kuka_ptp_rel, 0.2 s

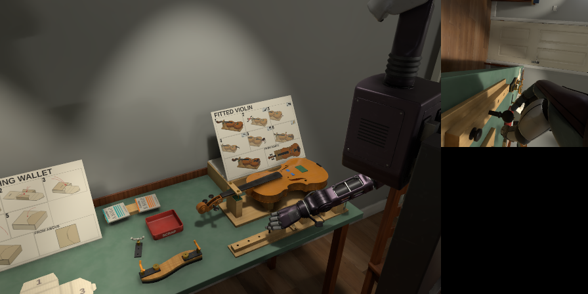R joints 5 27 -62 84 -3 3 -39, 352 34 50, 78 23 -59, -19 97 13, 16, tips 12 19 105, 13 59 106, 6 37 62, -8 34 56, -18 33 50. Torso joints 880. Base. Camera -254 787 903, 66 -57 -49, -65 -76 -1

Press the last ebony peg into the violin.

PTP_REL {A1 0.22, A2 0.02, A3 -0.35, A4 -0.19, A5 0.31, A6 0.07, A7 0.35}
GRIP(11.4)
SET_thumb({thumb_x 0.9, thumb_y 5.5, thumb_z -0.1})
SET_index({index_x 0.4, index_y -6.2, index_z 0.1})
